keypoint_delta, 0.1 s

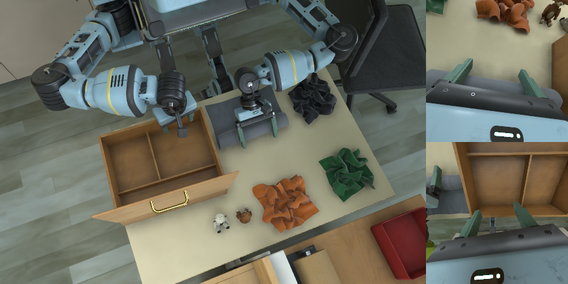R -93 1035 430, 0 100 -1, -87 0 -50, 71. L 165 1183 437, 25 70 -66, -94 1 -34, 101. Base. Camera 2017, 1 94 34, 100 -1 0

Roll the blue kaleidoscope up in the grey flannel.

L500501501 B500500500
